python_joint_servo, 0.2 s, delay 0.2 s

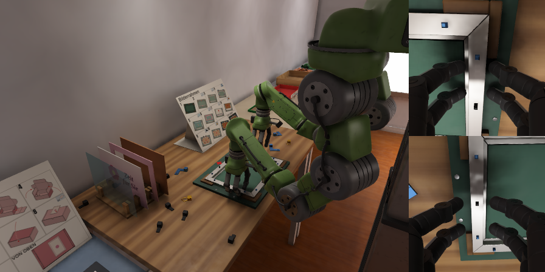R joints 8 -22 55 85 107 164 7, 424 -239 76, 0 3 -100, -2 100 3, 30, tips 19 -23 146, 18 23 147, -18 23 146, -18 -23 146. L joints -25 -18 39 93 121 149 55, 386 44 30, 0 -3 -100, 0 100 -3, 26, tips 19 21 147, 18 -21 147, -18 -21 146, -18 21 146. Torso joints 727. Base. Camera -10 782 668, 53 -72 -44, -82 -58 -3
right.servo_j([0.140, -0.383, 0.962, 1.481, 1.873, 2.868, 0.129])
right.gripper.move(0.030)
right.move_thumb(0.019, -0.023, 0.146)
right.move_index(0.018, 0.023, 0.147)
right.move_middle(-0.018, 0.023, 0.146)
right.move_ring(-0.018, -0.023, 0.146)
left.servo_j([-0.443, -0.308, 0.679, 1.622, 2.107, 2.604, 0.961])
left.gripper.move(0.026)
left.move_thumb(0.019, 0.021, 0.147)
left.move_index(0.018, -0.021, 0.147)
left.move_middle(-0.018, -0.021, 0.146)
left.move_ring(-0.018, 0.021, 0.146)
torso.move(0.727)
base.move(0.000, 0.000, 0.000)

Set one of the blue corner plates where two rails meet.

right.servo_j([0.189, -0.387, 0.970, 1.485, 1.913, 2.822, 0.250])
right.move_thumb(0.019, -0.022, 0.146)
left.servo_j([-0.439, -0.308, 0.710, 1.631, 2.022, 2.705, 0.882])
left.gripper.move(0.029)
left.move_thumb(0.019, 0.022, 0.147)
left.move_index(0.018, -0.022, 0.147)
left.move_middle(-0.018, -0.023, 0.146)
left.move_ring(-0.018, 0.022, 0.146)
